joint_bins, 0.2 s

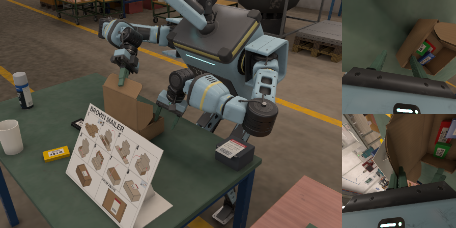R joints 136 43 -85 123 64 -58 161, 552 -59 222, 62 50 -61, -66 -9 -74, 2. L joints 114 37 -78 124 -101 82 -67, 448 66 68, 14 -30 -94, 44 -84 33, 63. Torso joints 266. Base. Camera 1154 882 727, -58 -64 -50, -74 67 0

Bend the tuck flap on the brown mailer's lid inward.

111 132 132 143 79 130 141 0 128 128 128 128 128 128 128 145 128 128 128 128
